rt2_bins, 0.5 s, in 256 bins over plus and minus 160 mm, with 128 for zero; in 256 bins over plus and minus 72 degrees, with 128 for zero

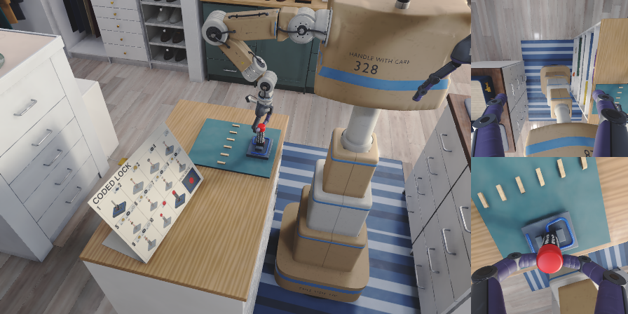R 13 -400 130, -1 -6 -100, -92 39 -2, 29, tips 0 -23 129, 0 23 130. L 396 82 616, 1 0 -100, 0 -100 0, 126, tips 0 75 146, 0 -74 147. Base. Camera 1119 -257 1062, -69 -16 -70, -22 98 -1

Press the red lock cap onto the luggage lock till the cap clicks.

0 128 128 123 128 128 128 226 128 128 128 128 128 128 128 128 128 128 128 128 0 128 128 128 128 128 128 128 128 128
